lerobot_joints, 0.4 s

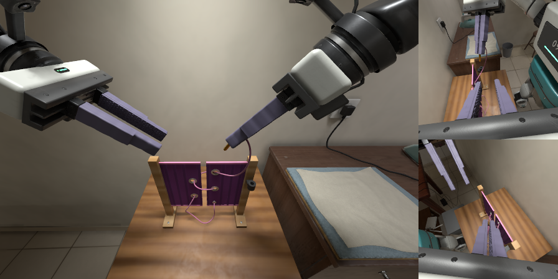R joints 122 50 -83 119 119 -69 22, 383 -52 1216, 24 56 -80, 82 -56 -14, 5. L joints 119 64 -89 114 142 -68 -37, 366 98 1226, 0 -77 -64, -100 -1 0, 32. Torso joints 389. Base. Head 0 35. Camera 158 0 1375, 82 0 -58, 0 -100 0
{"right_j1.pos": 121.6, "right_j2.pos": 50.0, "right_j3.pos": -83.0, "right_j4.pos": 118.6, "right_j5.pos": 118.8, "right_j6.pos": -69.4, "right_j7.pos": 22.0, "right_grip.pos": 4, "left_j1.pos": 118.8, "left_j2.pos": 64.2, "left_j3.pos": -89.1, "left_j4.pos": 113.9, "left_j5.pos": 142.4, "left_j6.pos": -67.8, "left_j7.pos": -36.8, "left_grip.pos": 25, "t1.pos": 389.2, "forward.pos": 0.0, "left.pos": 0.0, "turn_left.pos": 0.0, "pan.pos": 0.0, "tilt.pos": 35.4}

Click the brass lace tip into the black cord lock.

{"right_j1.pos": 128.5, "right_j2.pos": 40.7, "right_j3.pos": -90.6, "right_j4.pos": 114.0, "right_j5.pos": 118.7, "right_j6.pos": -84.6, "right_j7.pos": 41.0, "right_grip.pos": 0, "left_j1.pos": 118.9, "left_j2.pos": 64.2, "left_j3.pos": -89.1, "left_j4.pos": 113.9, "left_j5.pos": 142.4, "left_j6.pos": -67.8, "left_j7.pos": -36.8, "left_grip.pos": 25, "t1.pos": 389.2, "forward.pos": -0.1, "left.pos": 0.0, "turn_left.pos": 0.0, "pan.pos": 0.0, "tilt.pos": 35.4}
